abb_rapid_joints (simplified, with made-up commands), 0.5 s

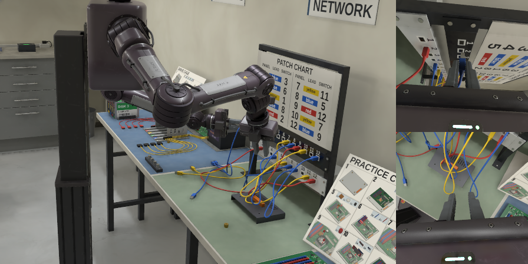R joints 32 61 -33 106 -74 -14 65, 493 -249 283, 27 32 -91, 77 -64 0, 23. L joints -11 24 -15 92 -5 18 107, 556 158 238, 90 -44 1, -1 0 100, 11. Torso joints 926. Base. Camera 15 -1594 805, 19 93 -31, 98 -18 4
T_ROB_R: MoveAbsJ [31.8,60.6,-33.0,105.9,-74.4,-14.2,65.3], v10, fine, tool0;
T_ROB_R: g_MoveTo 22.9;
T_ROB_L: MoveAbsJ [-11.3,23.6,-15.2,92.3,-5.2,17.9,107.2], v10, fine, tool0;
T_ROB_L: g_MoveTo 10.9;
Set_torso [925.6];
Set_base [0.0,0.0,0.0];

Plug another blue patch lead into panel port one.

T_ROB_R: MoveAbsJ [31.7,60.7,-33.0,105.9,-74.4,-14.2,65.3], v10, fine, tool0;
T_ROB_L: MoveAbsJ [-6.9,22.9,-15.4,88.2,-6.6,17.9,107.6], v50, fine, tool0;
T_ROB_L: g_MoveTo 0.0;
Set_base [-0.1,0.0,0.0];
